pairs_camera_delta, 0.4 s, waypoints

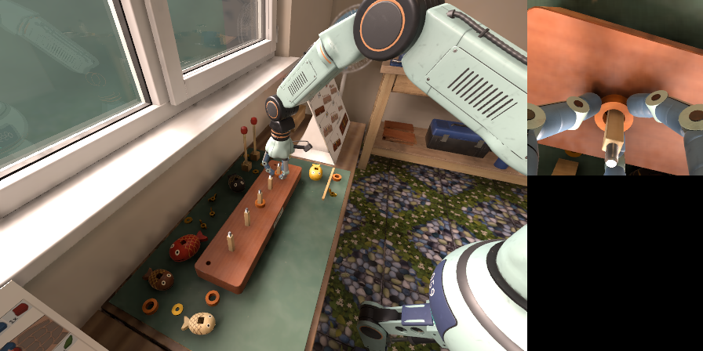R 55 -11 853, 1 75 66, -62 52 -58, 25, tips 0 -21 146, 17 10 145, -19 10 146. Base. Camera 592, -1 -78 -63

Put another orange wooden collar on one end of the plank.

position x=+0 y=+1 z=+0 rotation rx=+0.1 ry=-0.1 rz=+0.1 grip=+10 thumb thumb_x=+0 thumb_y=-4 thumb_z=+0 index index_x=+4 index_y=+2 index_z=+0 middle middle_x=-4 middle_y=+2 middle_z=+0
